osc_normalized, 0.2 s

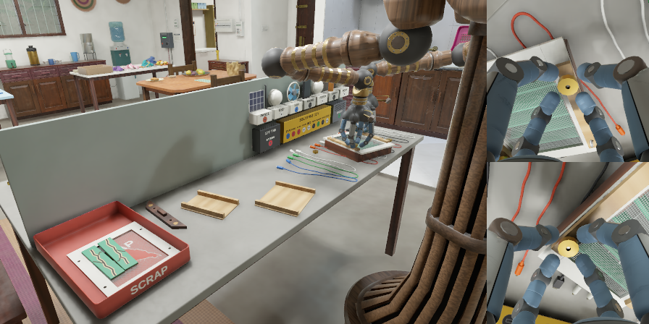R 645 -186 883, 0 0 -100, -6 100 0, 37, tips 0 -29 179, 29 0 179, 0 28 179, -29 0 179. L 485 -4 882, 0 0 -100, -52 86 0, 38, tips 0 29 179, 29 0 178, 0 -29 179, -29 0 179. Base. Camera -589 1009 1397, 85 -36 -39, -40 -91 -3

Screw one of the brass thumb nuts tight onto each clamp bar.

[0.002, 0.001, -0.001, 0.000, 0.002, 0.581, 0.62, 0.000, 0.000, 0.000, 0.000, 0.000, 0.000, 0.000, 0.000, 0.000, 0.000, 0.000, 0.000, 0.004, 0.001, -0.002, 0.002, 0.003, 0.584, 0.61, 0.000, 0.000, 0.000, 0.000, 0.000, 0.000, 0.000, 0.000, 0.000, 0.000, 0.000, 0.000, 0.000, 0.000, 0.000]
